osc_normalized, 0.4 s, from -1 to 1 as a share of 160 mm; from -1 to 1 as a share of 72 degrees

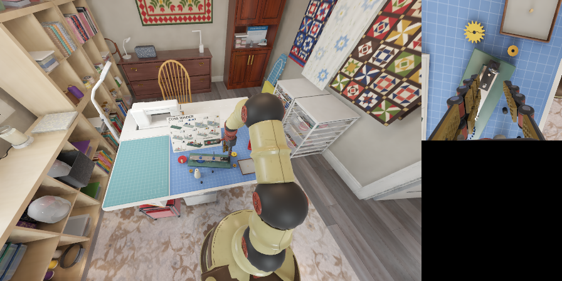R 582 -110 149, 1 -1 -100, -99 -13 -1, 38. Camera 51 169 988, 61 -18 -77, -28 -96 0

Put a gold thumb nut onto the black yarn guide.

[-0.086, -0.104, 0.075, 0.007, 0.003, 0.645, 0.42]
